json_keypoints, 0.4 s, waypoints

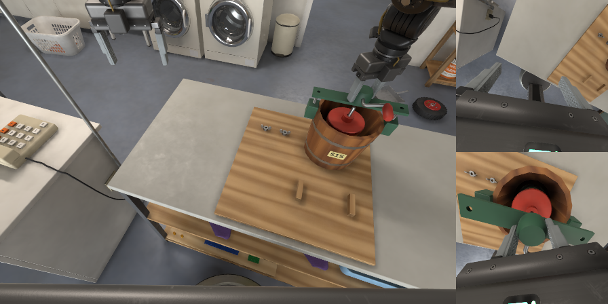R 621 -367 271, 0 -1 -100, 22 -98 1, 51. L 595 211 395, 0 0 -100, 0 -100 0, 110. Camera 124 0 688, 58 1 -81, 1 -100 0
{"right": {"points": [621.0, -366.9, 390.8, 613.4, -332.9, 270.6, 628.9, -402.1, 271.0]}, "left": {"points": [595.3, 210.7, 515.0, 595.1, 145.7, 394.9, 595.1, 275.7, 395.0]}}

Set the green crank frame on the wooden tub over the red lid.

{"right": {"points": [619.8, -366.0, 367.0, 613.5, -336.9, 246.8, 626.8, -396.5, 247.2]}, "left": {"points": [594.2, 211.7, 515.4, 594.1, 146.6, 395.4, 593.9, 276.6, 395.3]}}
